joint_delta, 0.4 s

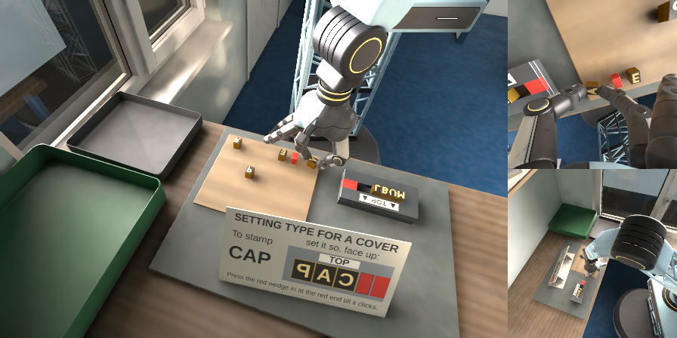R joints -1 37 -32 126 43 28 67, 521 -231 57, 0 0 -100, -68 -74 0, 17, tips 0 -22 176, 30 113 167, 0 19 178, -30 116 165. Torso joints 508. Camera 928 -388 568, -59 3 -81, 3 100 1

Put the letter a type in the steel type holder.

R446418468552549443588485t500503499i500501500m500495498r500494504
